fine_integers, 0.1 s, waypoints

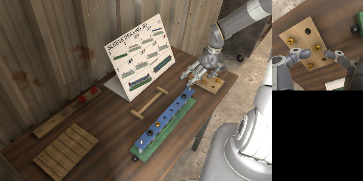R 281 -507 49, 0 1 -100, 67 75 0, 31, tips 0 -29 158, 30 125 157, 0 26 160, -30 125 157. Base. Camera 217 410 816, 32 -62 -72, -88 -47 2
28074,-50739,4894,-11175,-29329,-91,3133,0,-2864,15792,3034,12478,15697,0,2599,16038,-3034,12492,15658,0,0,0

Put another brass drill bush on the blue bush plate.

27967,-50757,4672,-11105,-29387,15,3169,0,-2885,15796,3034,12393,15728,0,2647,16032,-3034,12526,15619,4,-5,5
